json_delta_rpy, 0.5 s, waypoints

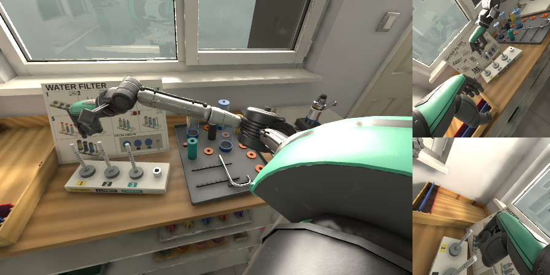R 615 -106 205, 26 23 -94, 83 44 34, 0, tips 21 44 80, 18 45 124, 6 44 74, -10 41 66, -23 39 60. L 496 154 262, -1 -1 -100, -58 81 0, 50, tips 15 -14 124, 21 -79 125, 4 -79 125, -12 -80 122, -27 -82 109. Base. Head -45 37. Camera 93 -62 543, 52 -57 -64, -71 -70 5

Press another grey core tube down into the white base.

{"right": {"position": {"x": -25.1, "y": -24.1, "z": -20.4}, "rotation": {"roll": 0.1, "pitch": 0.2, "yaw": 0.1}, "thumb": {"thumb_x": 0.0, "thumb_y": 0.5, "thumb_z": 0.1}, "index": {"index_x": -0.9, "index_y": 2.6, "index_z": 1.3}, "middle": {"middle_x": 0.0, "middle_y": 0.0, "middle_z": -0.1}, "ring": {"ring_x": 0.0, "ring_y": 0.0, "ring_z": -0.1}, "little": {"little_x": 0.6, "little_y": -0.7, "little_z": 0.1}}, "left": {"position": {"x": 0.0, "y": -0.1, "z": -0.2}, "thumb": {"thumb_x": 0.1, "thumb_y": 0.2, "thumb_z": 0.0}, "index": {"index_x": 0.0, "index_y": 0.1, "index_z": 0.0}, "middle": {"middle_x": 0.0, "middle_y": -0.6, "middle_z": -0.3}, "little": {"little_x": -0.3, "little_y": -0.6, "little_z": -0.2}}, "base": {"forward": 0.0, "left": -0.1, "turn_left": 0.0}}
